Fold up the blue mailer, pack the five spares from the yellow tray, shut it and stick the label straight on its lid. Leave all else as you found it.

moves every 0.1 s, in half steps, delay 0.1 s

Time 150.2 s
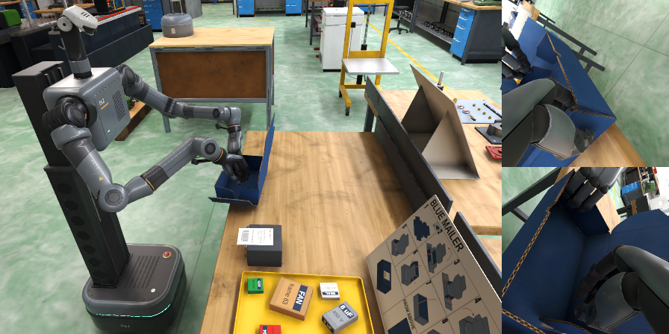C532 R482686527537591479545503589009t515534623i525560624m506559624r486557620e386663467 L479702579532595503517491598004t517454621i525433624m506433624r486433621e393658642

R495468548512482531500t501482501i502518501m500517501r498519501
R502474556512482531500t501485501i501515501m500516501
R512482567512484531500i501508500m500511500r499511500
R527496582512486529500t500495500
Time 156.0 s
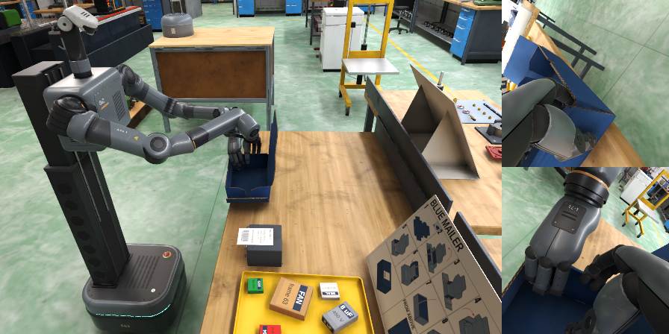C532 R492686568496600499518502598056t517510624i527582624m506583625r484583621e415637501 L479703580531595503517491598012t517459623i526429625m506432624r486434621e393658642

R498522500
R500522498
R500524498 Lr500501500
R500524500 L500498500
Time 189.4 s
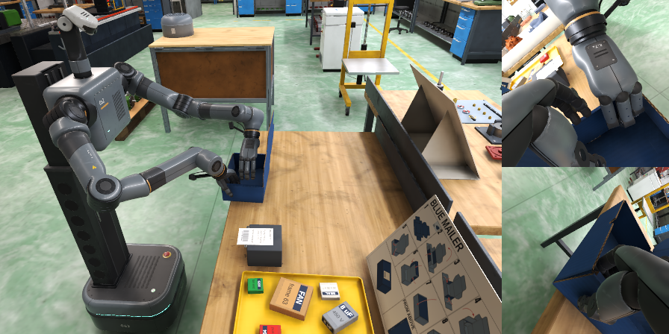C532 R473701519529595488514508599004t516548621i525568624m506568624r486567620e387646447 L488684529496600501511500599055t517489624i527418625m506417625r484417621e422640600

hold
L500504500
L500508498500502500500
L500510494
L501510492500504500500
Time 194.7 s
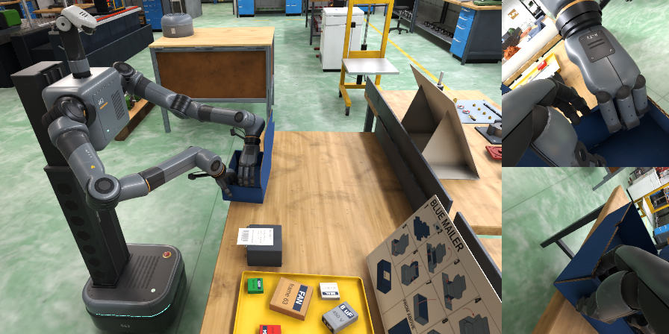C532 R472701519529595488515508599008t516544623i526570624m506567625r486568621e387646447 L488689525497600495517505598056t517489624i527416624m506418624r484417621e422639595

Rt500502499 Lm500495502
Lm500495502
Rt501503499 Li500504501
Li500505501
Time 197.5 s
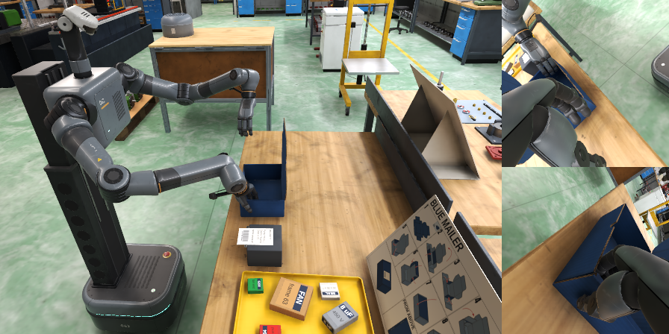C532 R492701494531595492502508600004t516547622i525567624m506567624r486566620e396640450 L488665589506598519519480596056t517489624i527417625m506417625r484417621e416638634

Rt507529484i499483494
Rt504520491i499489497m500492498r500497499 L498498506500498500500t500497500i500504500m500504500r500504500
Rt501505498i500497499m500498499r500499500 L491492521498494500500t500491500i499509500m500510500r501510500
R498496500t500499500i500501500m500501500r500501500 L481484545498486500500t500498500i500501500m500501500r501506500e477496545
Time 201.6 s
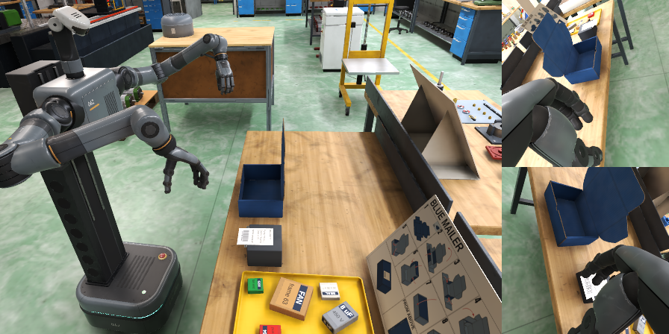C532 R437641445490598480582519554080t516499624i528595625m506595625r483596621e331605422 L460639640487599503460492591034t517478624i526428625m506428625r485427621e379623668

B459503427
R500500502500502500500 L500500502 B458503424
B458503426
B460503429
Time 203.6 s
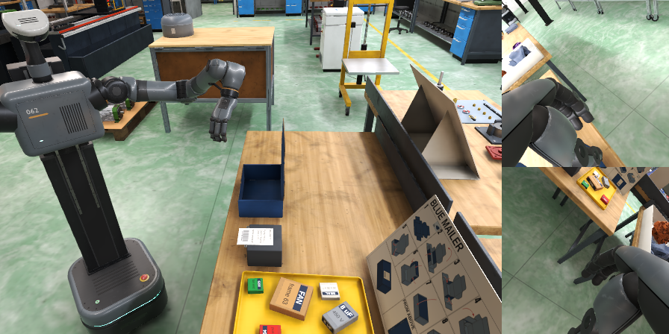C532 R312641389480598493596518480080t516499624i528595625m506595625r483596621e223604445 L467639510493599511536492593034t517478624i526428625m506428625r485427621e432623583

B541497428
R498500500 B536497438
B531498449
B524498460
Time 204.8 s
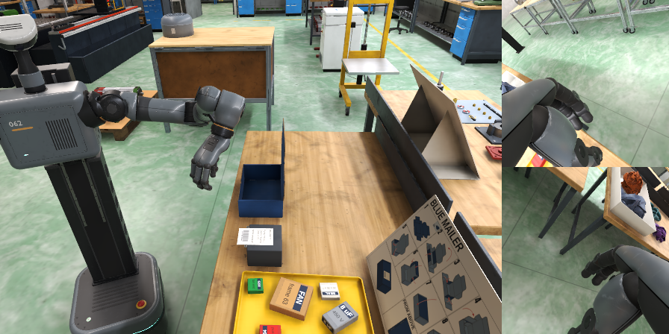C532 R288641368479598497590518460080t516499624i528595625m506595625r483596621e217605438 L465638453496599512555492583034t517478624i526428625m506428625r485427621e446623539

B520500551
R504498502 L504500502 B522500558
B525501566
B527501574
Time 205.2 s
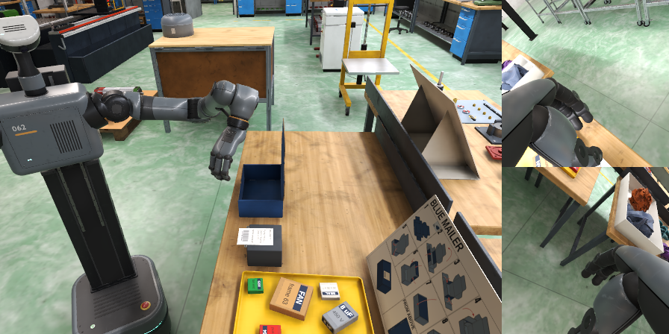C532 R315641357479598494595518473080t516499624i528595625m506595625r483596621e235605415 L477639467494599512543492590034t517478624i526428625m506428625r485427621e446623550

L502500500 B529502579
R504500500 L502502502 B531502582
B533502586
B533503588
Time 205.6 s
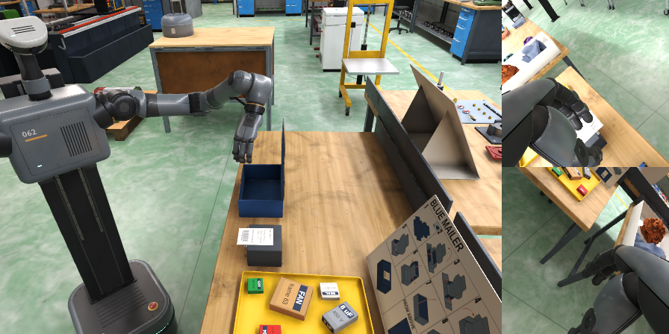C532 R357641349481598490598518495080t516499624i528595625m506595625r483596621e267605388 L491639492492599510522492597034t517478624i526428625m506428625r485427621e443623566

B534503590
B534503590
R502498502 B534503588
B533503587
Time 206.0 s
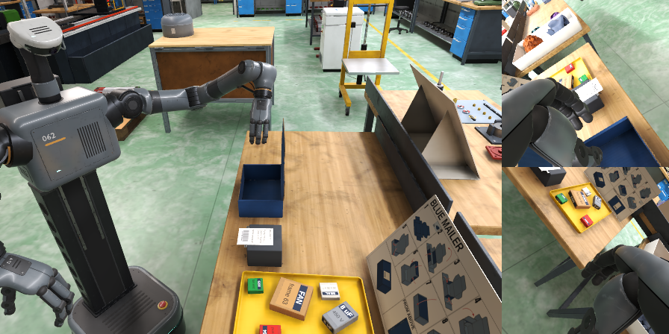C532 R406641352484598486596518519080t516499624i528595625m506595625r483596621e310605366 L500639524489599508497492600034t517478624i526428625m506428625r485427621e434623584

B533503584
B532503580
B530503576
R498500500 B528503571
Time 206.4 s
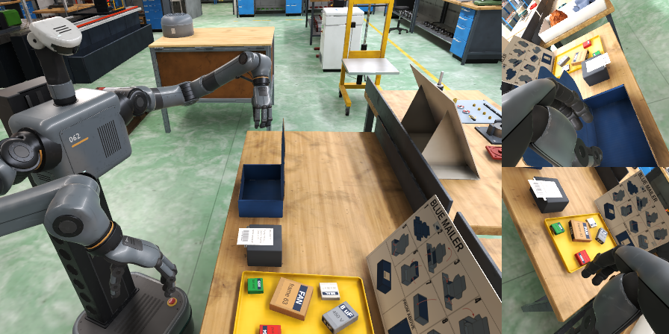C532 R451641365488598482589519542080t516499624i528595625m506595625r483596621e353605357 L501639555488599505473492596034t517478624i526428625m506428625r485427621e423623597

B526503564
L498498500 B524502557
B521502549
B518502542
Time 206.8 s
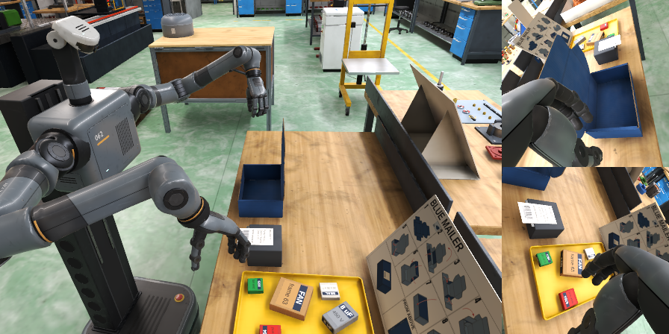C532 R483641384491598480579519558080t516499624i528595625m506595625r483596621e387605357 L496639580487599502456492589034t517478624i526428625m506428625r485427621e412623606

R496500498 B514502535
R496498498 L498498498 B511502527
B508501518
B505501511
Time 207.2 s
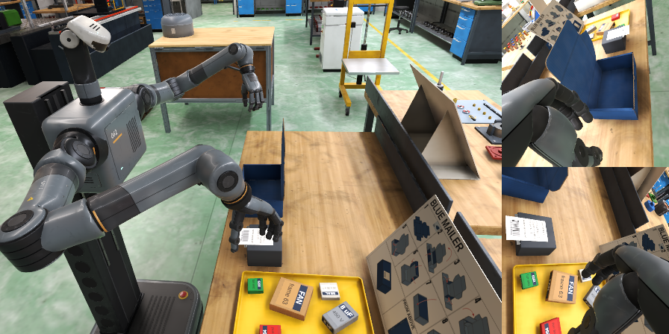C532 R498641395494598479573519566080t516499624i528595625m506595625r483596621e403605358 L492639592487599501447492584034t517478624i526428625m506428625r485427621e407623609

R498500496 L502498498
hold
hold
L498500500
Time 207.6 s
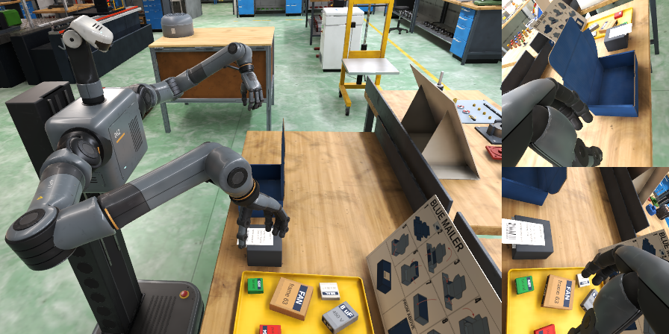C532 R499641396494598480572518566080t516499624i528595625m506595625r483596621e404605359 L492639592487599501446492584034t517478624i526428625m506428625r485427621e407623609

R500500502
hold
hold
hold
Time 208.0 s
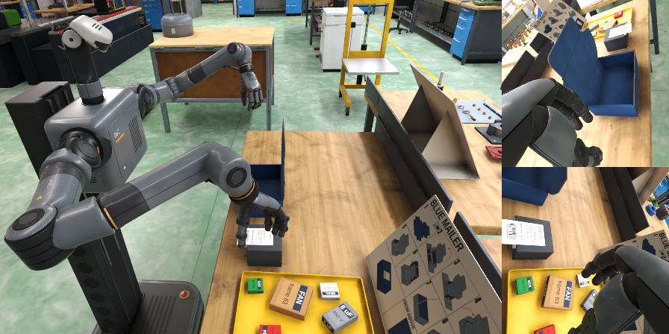C532 R500641396494598480572518566080t516499624i528595625m506595625r483596621e404605359 L492639593487599501446492584034t517478624i526428625m506428625r485427621e407623609

B500500500
R500506500e500506500 L500506500e500506500
R500518500e500520500 L500520500e500520500
R500534500e500534500 L500534500e500534500
R500548500e500542500 L500546500e498544500
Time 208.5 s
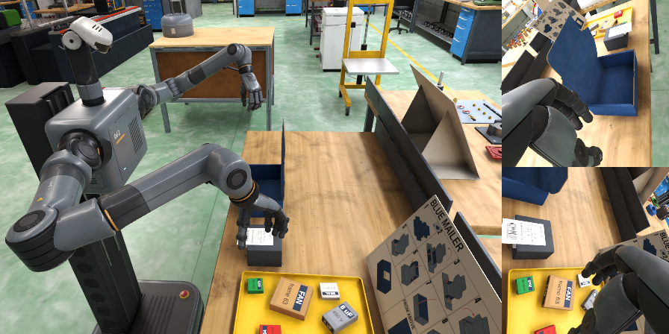C532 R499644396494598480572518566080t516499624i528595625m506595625r483596621e404609359 L492642593487599501446492584034t517478624i526428625m506428625r485427621e406627609

R500554500e498546500 L500552500e498548500
R500552500e498548500 L500552500e498548500
R500548500e500546500 L500548500e500546500
R500544500e500544500 L500544500e500546500
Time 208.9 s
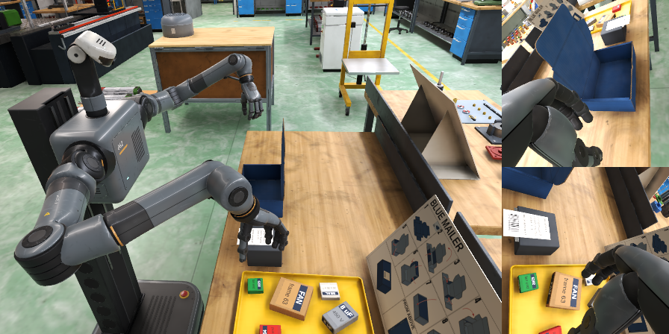C532 R500655397494598480572518566080t516499624i528595625m506595625r483596621e404619359 L492653593487599501446492584034t517478624i526428625m506428625r485427621e406637609

R500542500e500544500 L500542500e500544500
R498542500e500546500 L498542500e500544500
R498538500e500544500 L498538500e500542500
R500528500e502538500 L500528500e504536500
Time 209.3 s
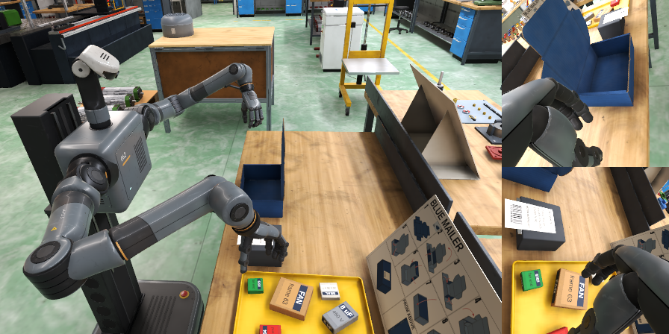C532 R499665396494598480572518566080t516499624i528595625m506595625r483596621e404628359 L492662593487599501446492584034t517478624i526428625m506428625r485427621e406647609

R500512500 L500514500
hold
R500498500 L500498500
hold
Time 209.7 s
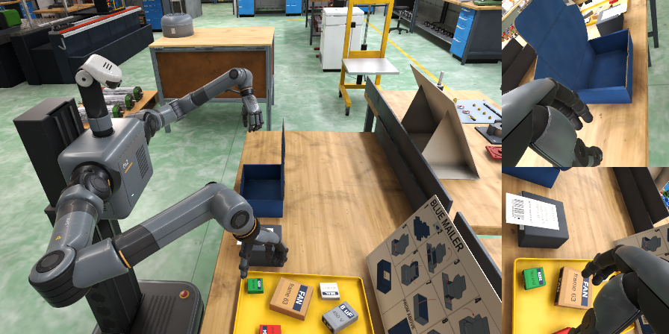C532 R499667396494598479572518566080t516499624i528595625m506595625r483596621e404631359 L492665593487599501446492584034t517478624i526428625m506428625r485427621e407649609

hold
hold
R502502500500502500500
R508506501500508500500e508514501
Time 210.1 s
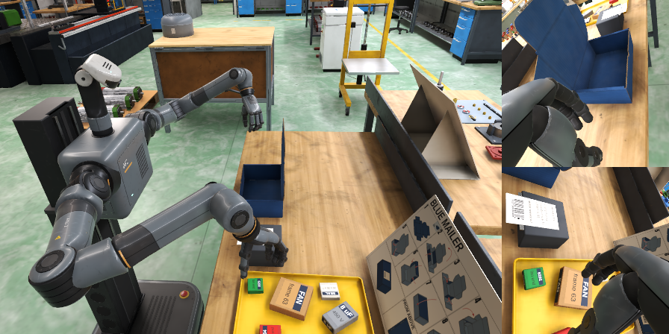C532 R500667396494598480572518566080t516499624i528595625m506595625r483596621e404631359 L492665593487599501446492584034t517478624i526428625m506428625r485427621e407649609

R520510501498514498500e518530505
R532516500498522498500e527548510
R540522501498532496500e531558514
R546526503500542494500e539568523
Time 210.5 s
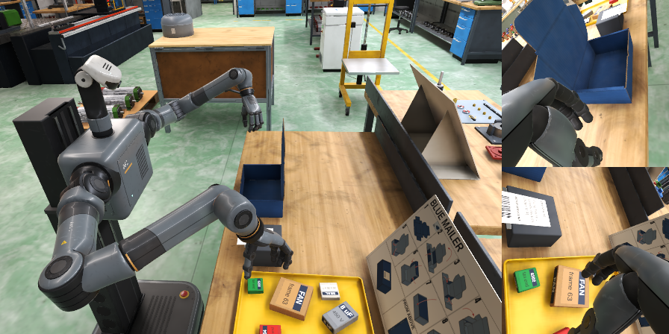C532 R505669397492598480581518556080t516499624i528595625m506595625r483596621e409640361 L492665593487599501446492584034t517478624i526428625m506428625r485427621e407649609

R548530505503550492500e540582531
R550528507505556488500e538586539
R545530509505558488500e535586546
R540530509507560488500e533582552
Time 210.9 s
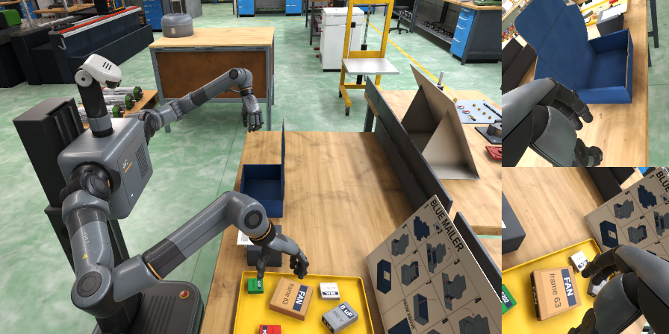C532 R515675398492599486597511523080t516499624i528595625m506595625r483596621e418657369 L492665593487599501446492584034t517478624i526428625m506428625r485427621e407649609

R533530510509560487500e526578556
R526526508509556487500e520568555
R518522507509550489500e515556549
R512518507507540490500e511542541
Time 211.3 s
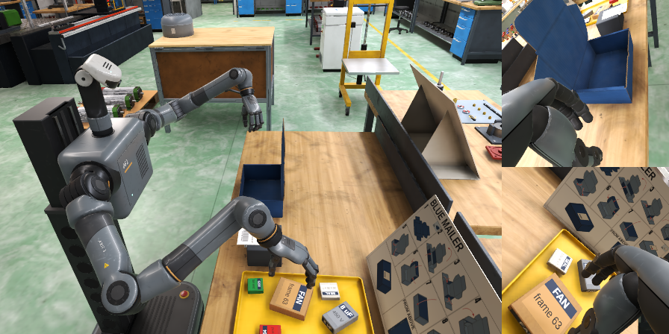C532 R522681400496600496598503481080t516499624i528595625m506595625r483596621e422672380 L492665593487599501446492584034t517478624i526428625m506428625r485427621e407649609

R508514505504528494500e506530530
R504508502502516496500e503516518
Re501508508
hold
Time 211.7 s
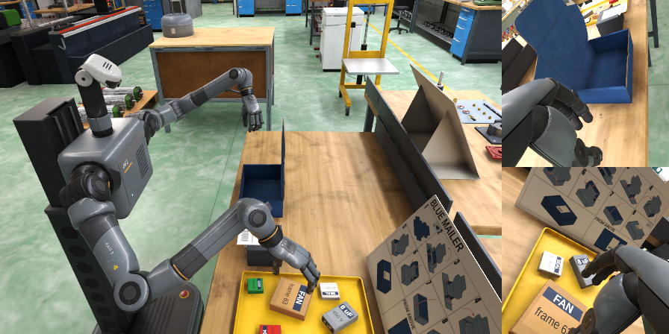C532 R523683401500600500593500464080t516499624i528595625m506595625r483596621e423676384 L492665593487599501446492584034t517478624i526428625m506428625r485427621e407649609

hold
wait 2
R498498500
R496498500
R494498500
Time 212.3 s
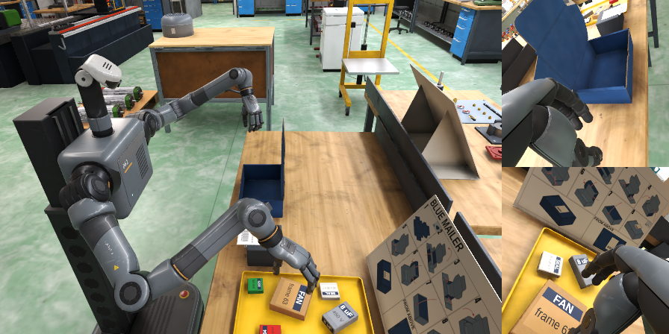C532 R523683401500600500593500464080t516499624i528595625m506595625r483596621e423676384 L492665593487599501446492584034t517478624i526428625m506428625r485427621e407649609

hold
hold
hold
Rt501498499i500503499
Rt500489498i501513496m500507498r500503499
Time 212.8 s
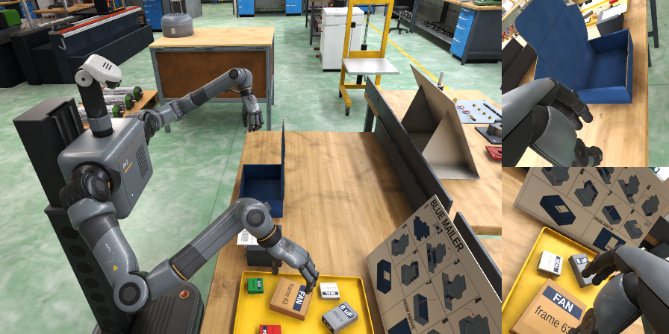C532 R522683401500600500593500464080t516498624i528595625m506595625r483596621e423676384 L492665593487599501446492584034t517478624i526428625m506428625r485427621e407649609

Rt500477493i502523490m500520493r499513496
Rt500471487i503524488m500530487r498521493
Rt501476485i503522486m500527485r497529486
Ri502514490
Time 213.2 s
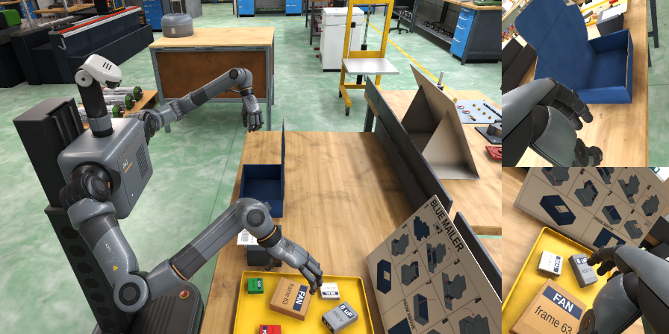C532 R522683401500600500593500464096t517469613i531622612m506624613r481617613e423676384 L492665593487599501446492584034t517478624i526428625m506428625r485427621e407649609

Rm500507494r499513491
Rt500498497m500503498r499505496
hold
Rm500500501r500499500
R500510500t500506504i499494505m500494505r501494506
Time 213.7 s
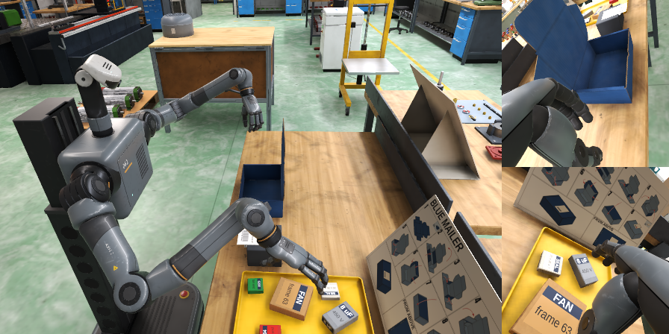C532 R522683401500600500593500464096t517463606i532630606m506631607r480630604e423676384 L492665593487599501446492584034t517478624i526428625m506428625r485427621e407649609

R500524500t500509509i499488510m500488510r501489510
R500542500500502500500t500512509i499488509m500488509r501489509
R500554500t500513508i499488509m500488509r501488508
R500556500t499503502i500499500m500500499r500496502
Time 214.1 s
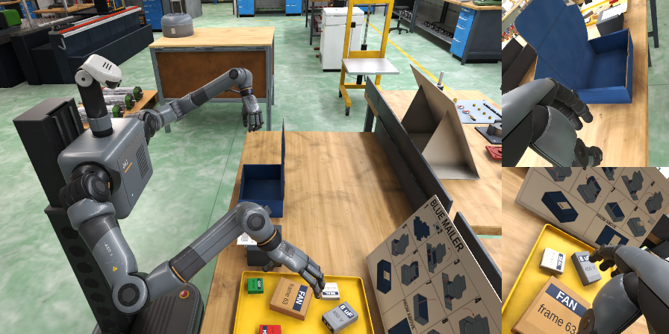C532 R523689401500600500593500463096t517473615i530618616m506619617r481619614e420679385 L492665593487599501446492584034t517478624i526428625m506428625r485427621e407649609

R500552500t499512505i500495501m500498499r500498501
R500544502t500498499i500497502m500497502r500498501
R498542500i500499502m500497503
R498538500t500497498i500500502m500498503
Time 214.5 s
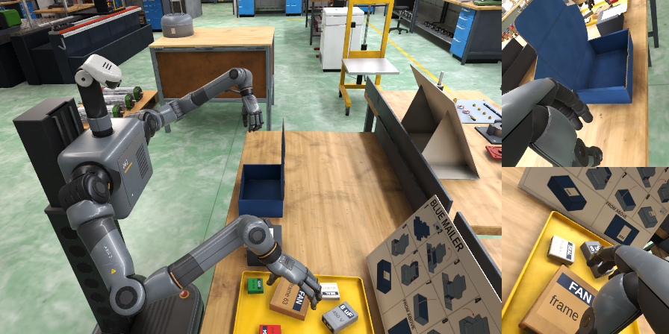C532 R523700402500600500593500463096t517480619i530614619m506616619r481614617e417682386 L492665593487599501446492584034t517478624i526428625m506428625r485427621e407649609

R500536500t500501500i500498501m500498502
R500524500t500503501m500498501
R500510498t500504502i500495502m500498501
Rt500502501i500500501
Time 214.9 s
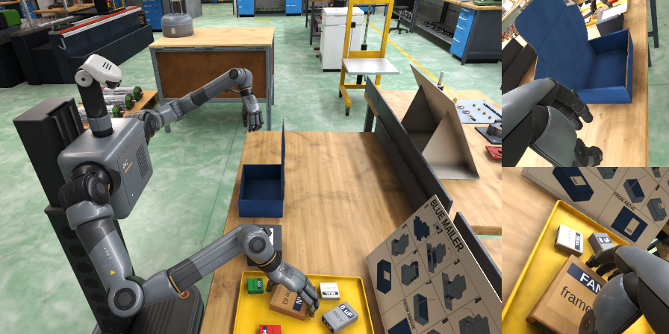C532 R523706402500600500593500463096t517480618i530612620m506613621r481613617e416684386 L492665593487599501446492584034t517478624i526428625m506428625r485427621e407649609

Ri500501500
Ri500499500
Rt500506503i499492503m500494503r501495503
Rt500511505i499487504m500488503r501489504
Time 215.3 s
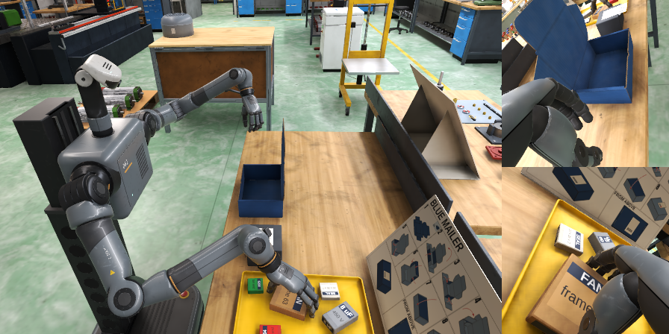C532 R523706401500600500593500463096t517482619i529609622m506611622r481612618e416684386 L492665593487599501446492584034t517478624i526428625m506428625r485427621e407649609

Rt500511504m500488502r501489503
Rt500499500i500503499m500489501r501490501
Rt500501500i500495501m500500501
Rt500508502i499491502m500499500r500499500
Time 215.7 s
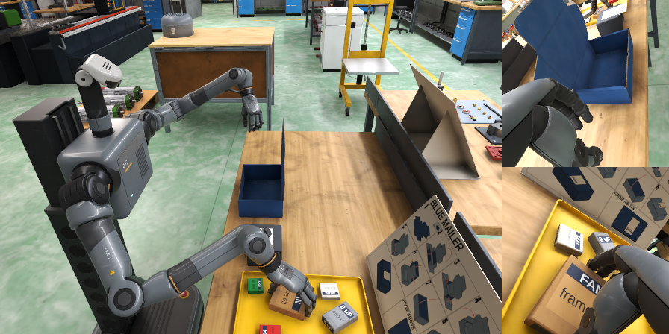C532 R523706401500600500593500463096t517483620i529605623m506601625r483600621e416684386 L492665593487599501446492584034t517478624i526428625m506428625r485427621e407649609

Rt500518505i499488503m500499500r500499500
Rt500523506i499490502m500496500
R500490500
R500472500t501520506m500495500r500497501
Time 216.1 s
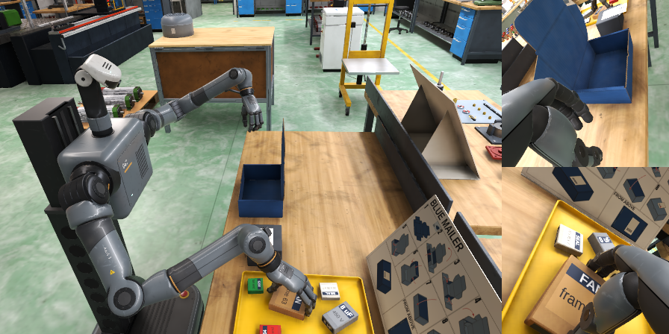C532 R522705402500600500593500463096t516485620i529602624m506602625r482602620e416683386 L492665593487599501446492584034t517478624i526428625m506428625r485427621e407649609

R500444500i499489503
R500422500m500494501r500496501e523474489
R498408504i500493501m500498500e529468490
R495404510e532470494
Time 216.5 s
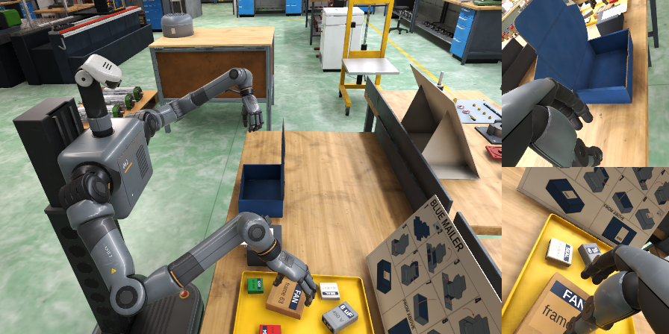C532 R522690402500600500593500463075t517503625i528591626m506597625r483598622e420679385 L492665593487599501446492584034t517478624i526428625m506428625r485427621e407649609

R488424529500498500500t499491498i501505498m500498499r500499500e526480502
R488462527t499492498i501505499m500498500r500497499
Rt500496498m500499500
Rt500501500i500499500m500498500
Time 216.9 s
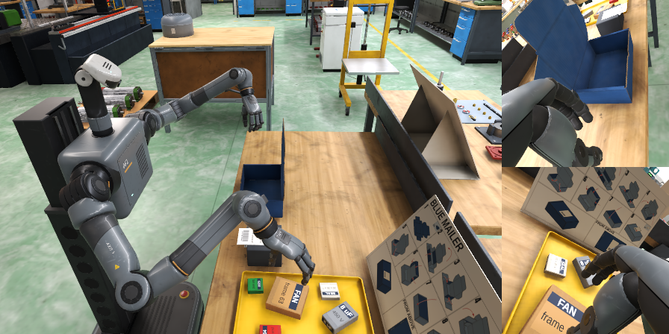C532 R520680406500600500593500464081t517497624i528595625m506595624r483595621e424676385 L492665593487599501446492584034t517478624i526428625m506428625r485427621e407649609

Rt500498500i500504500m500504500r500504500
R500508500t500491498i501506500m500510500r499510500
R500518500t500487496i501514497m500515499r499512499
R500532498t500487495i501513495m500514497r499513497
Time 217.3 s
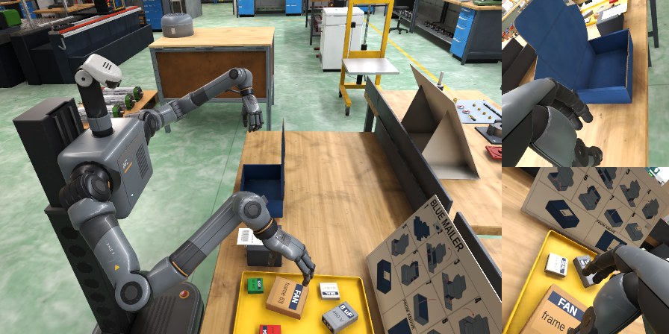C532 R520682406500600500593500464096t517490623i529602625m506604624r482604621e423677385 L492665593487599501446492584034t517478624i526428625m506428625r485427621e407649609

R502544496t500491496r499509497
R502552496m500504498
R502552498
R500546498
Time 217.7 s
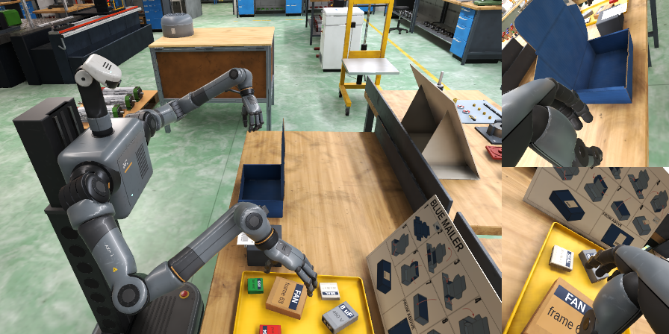C532 R521692405500600500593500464096t517482619i530612620m506613622r481613618e420680386 L492665593487599501446492584034t517478624i526428625m506428625r485427621e407649609

R500540498
R500536500
R500532500
R500532500
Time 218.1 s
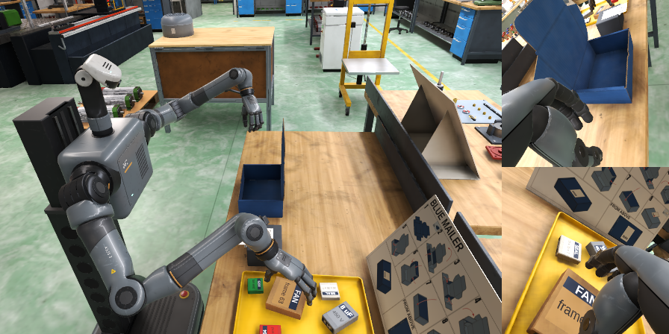C532 R521700405500600500593500464096t517481619i530612620m506613622r481613618e417683386 L492665593487599501446492584034t517478624i526428625m506428625r485427621e407649609

R498532498
R500528500
R500524500
R500516500
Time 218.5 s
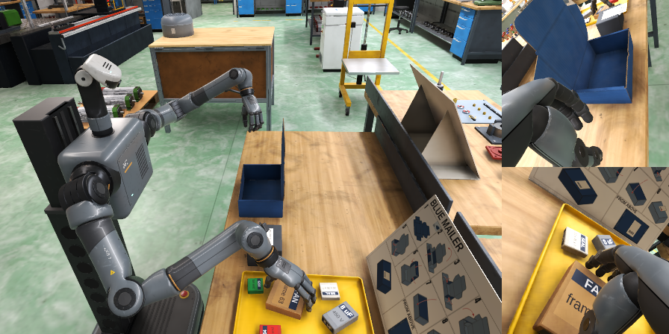C532 R521706405500600500593500464096t517481619i530612620m506613622r481613618e415684387 L492665593487599501446492584034t517478624i526428625m506428625r485427621e407649609

hold
hold
Rt500501501i500499501m500498501r500499501
Rt500507504i499493504m500492503r501493503
Rt500511505i499488505m500488503r501488503
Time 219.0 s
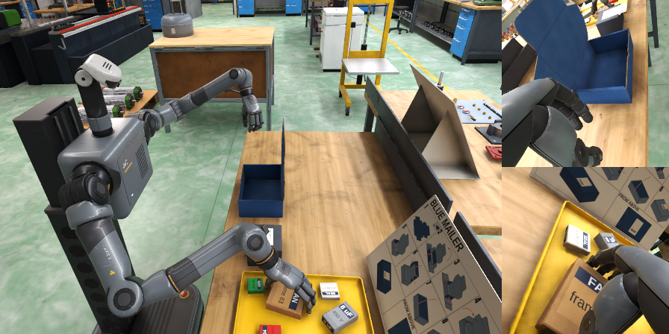C532 R521707405500600500593500464096t517482619i530611621m506612622r481612618e415684387 L492665593487599501446492584034t517478624i526428625m506428625r485427621e407649609

Rt500512504i499487503m500489502r501488502
R498502500t501501500i500499500
Rt501503501i500500499m500499500r500498500
Rt500509503i500499501m500498500r500498501
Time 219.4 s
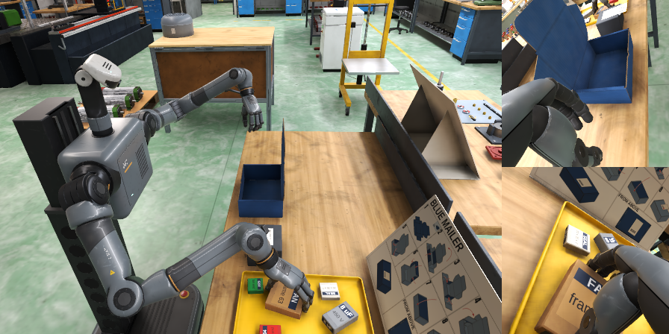C532 R521707405500600500593500464096t517484621i529606623m506602624r483601621e415685387 L492665593487599501446492584034t517478624i526428625m506428625r485427621e407649609

R500502500t499516505i500492503m500496501r500497501
Rt499522505i499489504m500493501r500496501
Ri499488504r500497501
Rt500521505
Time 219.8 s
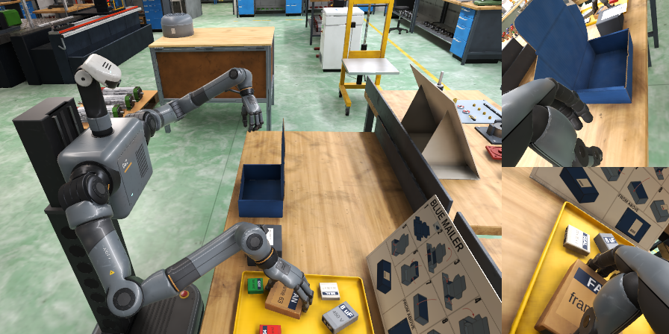C532 R521707405500600500593500464096t516486621i529608623m506601625r483601621e415684387 L492665593487599501446492584034t517478624i526428625m506428625r485427621e407649609

R500488500i499487504
R500466500
R502436498
R500416500e527472490
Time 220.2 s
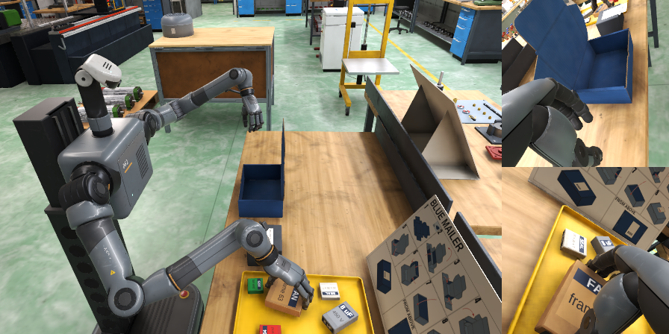C532 R521700405500600500593500464096t516485621i529607623m506601625r483601621e417683386 L492665593487599501446492584034t517478624i526428625m506428625r485427621e407649609

R498404506
R495404514500498500500
R483426539500496502500
R467452568500492502500
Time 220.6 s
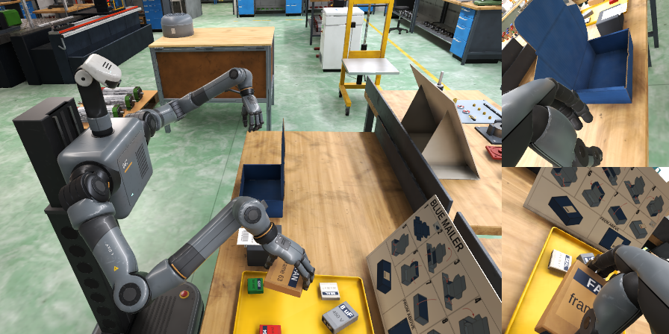C532 R519681409500600500594500465096t515485621i529607623m506601625r483601621e423677386 L492665593487599501446492584034t517478624i526428625m506428625r485427621e407649609

R458480589500490500500
R456494595500492500500
R454502595500492500500
R454502595500490500500e509512523
